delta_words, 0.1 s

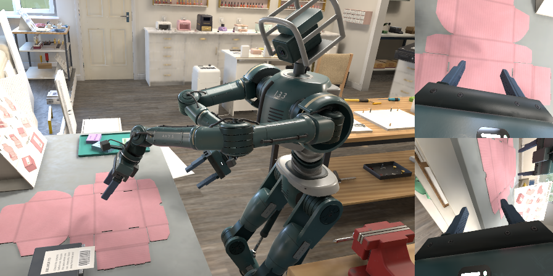R -13 625 1105, -81 54 -25, -52 -84 -15, 73. L -283 598 964, -54 84 -10, -17 0 98, 79. Base. Camera 688, 2 39 92, 100 -5 0

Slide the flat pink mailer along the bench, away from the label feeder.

R right 7 down 20 away 5 tipnear 1 cw 1 tipleft 3 L left 34 down 39 near 11 tipnear 1 ccw 5 tipleft 6 B500500500
